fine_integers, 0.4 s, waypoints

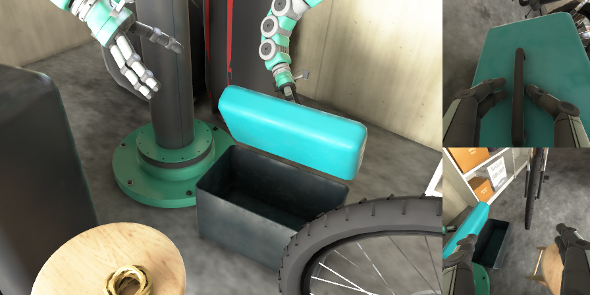R 484 -401 788, 66 40 -64, 49 -87 -4, 126, tips 0 -75 146, 12 74 147, -12 74 147. L 482 126 414, 74 -40 -54, 14 -69 71, 32, tips 0 26 146, 12 -25 147, -12 -22 146. Camera 988 -799 1114, -52 57 -63, 74 67 0
48415,-40101,78794,-25568,-6414,-11809,12610,0,-7488,14559,1151,7362,14675,-1151,7362,14675,48187,12555,41423,22255,5769,9221,3196,0,2552,14560,1152,-2470,14661,-1152,-2238,14636

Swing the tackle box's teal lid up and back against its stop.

48417,-40094,78800,-25569,-6414,-11809,12610,0,-7487,14559,1151,7360,14675,-1151,7360,14675,48727,14660,44147,23312,7033,8906,3033,0,2444,14581,1152,-2249,14675,-1151,-2307,14658
